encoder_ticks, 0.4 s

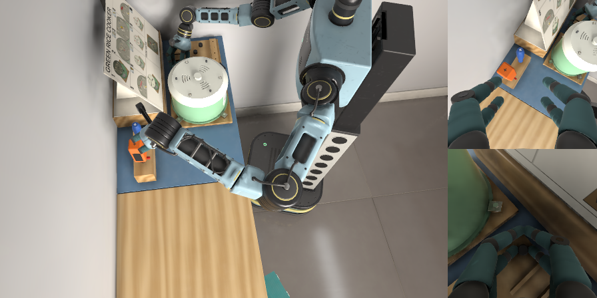R joints 41 8 -12 42 49 -70 15, 617 -138 814, 21 55 -81, 93 -36 0, 0, tips 19 -4 131, 19 9 131, -19 17 131, -19 -14 131. L joints 72 79 -61 100 100 -73 67, 522 358 1101, 37 -33 -87, -66 -75 0, 63, tips 19 39 131, 19 -40 131, -19 -39 131, -19 40 131. Torso joints 757. Base. Camera 242 768 1971, 7 -42 -90, -98 -19 2
2519,2135,1906,2530,2605,1248,2219,0,19,-4,131,19,9,131,-19,17,131,-19,-14,131,2864,2951,1352,3181,3182,1213,2816,63,19,39,131,19,-40,131,-19,-39,131,-19,40,131,757,0,0,2048

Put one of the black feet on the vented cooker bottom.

2511,2139,1905,2562,2602,1233,2237,0,19,-1,129,19,5,129,-19,13,130,-19,-9,129,2864,2950,1352,3181,3182,1213,2816,62,19,39,131,19,-39,131,-19,-39,131,-19,40,131,757,0,0,2048
